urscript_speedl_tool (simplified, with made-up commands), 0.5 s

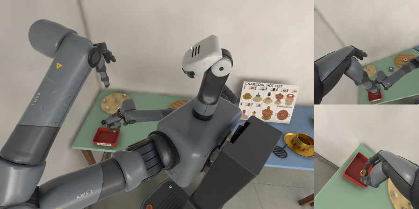R -229 804 622, 1 100 0, -100 1 8, 10, tips 17 28 123, 25 63 125, 6 45 63, -14 43 56. L -155 297 484, 24 94 23, 7 21 -97, 96, tips 17 13 122, 29 -106 123, 6 -107 125, -18 -107 121. Base. Camera 1678, 3 68 73, 100 -5 0

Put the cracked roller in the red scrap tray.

right: speedl(in_tool([-0.003, 0.028, 0.022, 0.00, 0.00, 0.00]), a=5)
right: rq_move(255)
right: set_thumb([0.000, 0.000, 0.000])
right: set_index([0.000, 0.000, 0.000])
right: set_middle([0.000, 0.000, 0.000])
right: set_ring([0.000, 0.000, 0.000])
left: speedl(in_tool([0.000, 0.000, 0.000, 0.00, 0.00, 0.00]), a=5)
left: rq_move(0)
left: set_thumb([0.000, 0.000, 0.000])
left: set_index([0.000, 0.000, 0.000])
left: set_middle([0.000, 0.000, 0.000])
left: set_ring([0.000, 0.000, 0.000])
set_base([0.000, 0.000, -0.004])
